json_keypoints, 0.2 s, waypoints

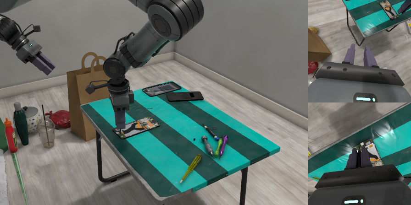R 97 -338 48, 1 0 -100, 93 36 1, 14. L 319 -20 137, 3 -69 -72, -100 -4 0, 29. Base. Camera -843 -553 637, 88 10 -47, 11 -99 0
{"right": {"points": [96.5, -338.3, 167.9, 81.4, -344.3, 47.8, 113.5, -332.1, 48.0]}, "left": {"points": [316.3, 63.5, 223.5, 294.9, -20.8, 137.2, 343.9, -19.0, 137.2]}, "base": [0.0, 0.0, 0.000]}

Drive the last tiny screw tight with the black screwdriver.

{"right": {"points": [95.3, -337.8, 162.9, 73.2, -346.2, 42.8, 118.3, -329.0, 43.0]}, "left": {"points": [315.8, 64.4, 223.4, 294.4, -19.9, 137.1, 343.4, -18.1, 137.1]}, "base": [-0.1, -0.1, 0.000]}
